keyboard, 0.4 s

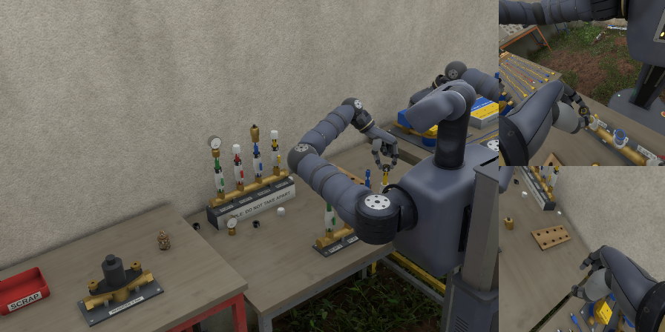R 547 919 1820, -1 100 0, -88 0 48, 23, tips 15 21 124, 15 73 126, 6 43 74, -10 40 66, -22 39 59. L 379 956 1582, 0 94 -34, -100 2 5, 10, tips 14 -30 124, 15 -64 125, 6 -45 63, -10 -43 56, -22 -42 51. Base. Camera 1173, -4 50 86, 100 8 0

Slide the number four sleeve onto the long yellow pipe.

R> x1 L> f10 x10
